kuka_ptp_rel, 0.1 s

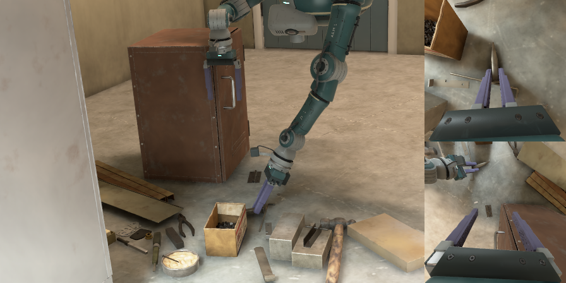R joints 67 -1 -77 70 -116 93 12, 348 27 320, 0 1 -100, 82 -57 0, 80. L joints 18 15 -60 30 -4 -7 -124, 321 197 20, 48 -8 -87, -17 -99 0, 16. Torso joints 15. Camera 801 1808 841, -21 -92 -34, -97 25 -8

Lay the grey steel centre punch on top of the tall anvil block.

L: PTP_REL {A1 -1.73, A2 2.73, A3 0.91, A4 6.40, A5 -0.23, A6 -2.89, A7 0.56}
L: GRIP(0.5)
